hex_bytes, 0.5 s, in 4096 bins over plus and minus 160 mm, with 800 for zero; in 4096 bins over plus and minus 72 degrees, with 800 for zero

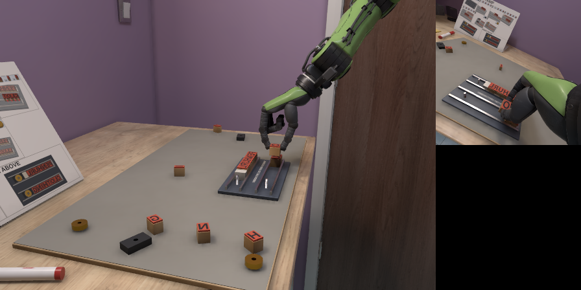R 133 240 799, -8 98 -19, -96 -2 28, 9, tips 15 29 124, 15 63 125, 7 45 62, -10 43 56. Base. Camera 320, 0 29 96, 100 0 0

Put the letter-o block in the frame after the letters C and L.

7C280188D800800800FFF800800800800800800800800800800800800800800801
